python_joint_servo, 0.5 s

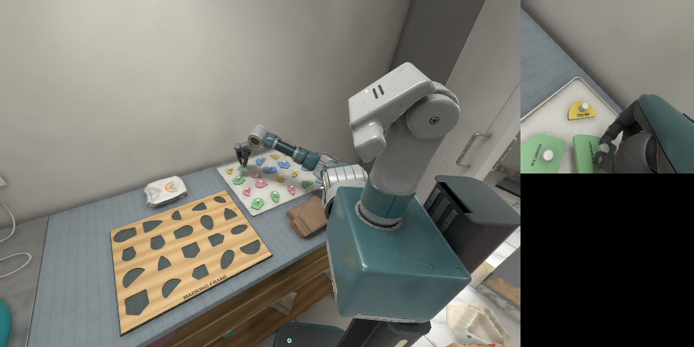R joints -16 60 36 90 43 -73 26, 405 -645 72, -2 -1 -100, 72 -70 0, 0, tips 14 37 125, 15 60 126, 7 44 68, -10 40 60, -21 39 54. Torso joints 651. Base. Camera 246 315 735, 6 -80 -60, -100 -9 2
arm.servo_j([-0.276, 1.045, 0.631, 1.576, 0.745, -1.275, 0.456])
arm.gripper.move(0.000)
arm.move_thumb(0.014, 0.037, 0.125)
arm.move_index(0.015, 0.060, 0.126)
arm.move_middle(0.007, 0.044, 0.068)
arm.move_ring(-0.010, 0.040, 0.060)
arm.move_little(-0.021, 0.039, 0.054)
torso.move(0.651)
base.move(0.000, 0.000, 0.000)

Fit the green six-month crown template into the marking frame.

arm.servo_j([-0.375, 0.960, 0.655, 1.931, 0.863, -1.330, 0.328])
arm.move_thumb(0.016, 0.045, 0.122)
arm.move_index(0.016, 0.052, 0.123)
arm.move_middle(0.007, 0.045, 0.064)
arm.move_ring(-0.011, 0.042, 0.058)
arm.move_little(-0.021, 0.040, 0.053)
torso.move(0.650)
base.move(0.000, 0.000, -0.001)
